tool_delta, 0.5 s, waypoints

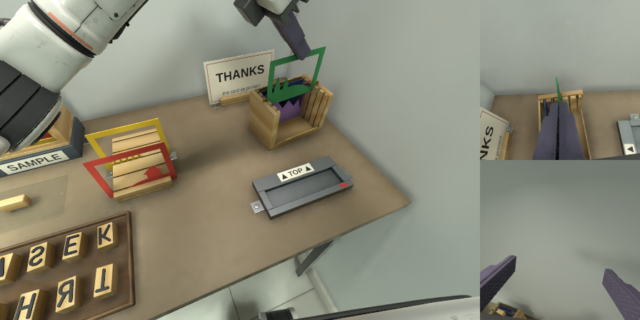R -11 -222 459, -72 37 58, 69 36 63, 128. L 118 184 428, 59 75 31, 47 0 -88, 1. Camera 387, 0 77 64, 100 0 0

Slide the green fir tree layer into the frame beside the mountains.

R500500500 L448500558499499501499
